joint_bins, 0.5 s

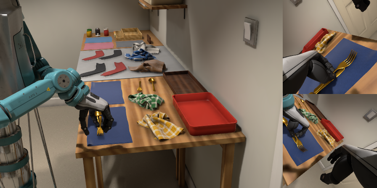R joints -6 45 -17 131 21 -68 29, 360 -247 102, 0 0 -100, 98 21 0, 46, tips 15 16 124, 21 77 125, 4 77 125. L joints 18 1 -58 93 -17 -77 55, 384 -43 21, 0 0 -100, -99 10 0, 3, tips 16 -37 124, 21 -55 125, 4 -56 125. Torso joints 388. Base. Camera 347 -1220 603, 17 92 -37, 98 -19 -3

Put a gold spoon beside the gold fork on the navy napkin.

128 128 128 128 128 128 128 123 128 128 128 128 128 128 128 128 128 128 128 128 128 128 128 128 47 127 136 128 128 118 128 128 119 128 128 128 128 128
